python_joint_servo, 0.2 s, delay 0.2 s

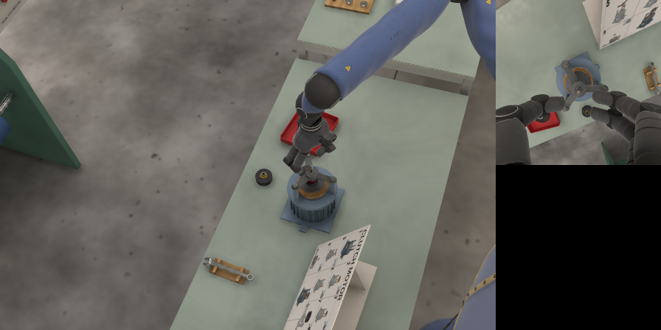R joints 125 27 -117 110 -71 25 99, 711 -91 270, 0 0 -100, 33 95 0, 40, tips 0 -32 159, 15 30 160, -15 31 160. Torso joints 626. Base. Camera 239 701 1700, 37 -40 -84, -83 -54 -11
arm.servo_j([2.182, 0.469, -2.037, 1.918, -1.231, 0.444, 1.730])
arm.gripper.move(0.040)
arm.move_thumb(0.000, -0.032, 0.159)
arm.move_index(0.015, 0.030, 0.160)
arm.move_middle(-0.015, 0.031, 0.160)
torso.move(0.626)
base.move(0.000, 0.000, 0.000)

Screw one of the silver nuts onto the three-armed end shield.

arm.servo_j([2.185, 0.467, -2.034, 1.915, -1.237, 0.451, 1.728])
arm.move_index(0.015, 0.031, 0.160)
